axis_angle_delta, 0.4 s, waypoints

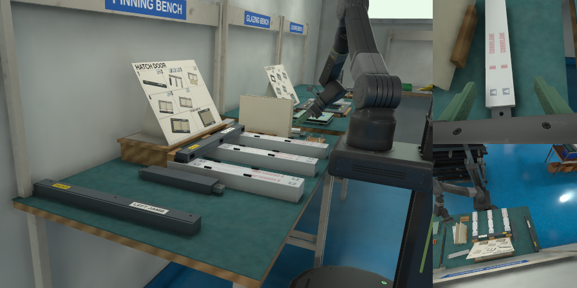R 387 -422 845, 69 12 -72, 16 -99 0, 79. Base. Camera 55 1272 1202, 39 -88 -28, -91 -42 4

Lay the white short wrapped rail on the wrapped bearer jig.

position: 7.6 2.2 -1.3; rotation: -0.97 0.22 0.00 0.7
base: 0.0 0.0 0.0
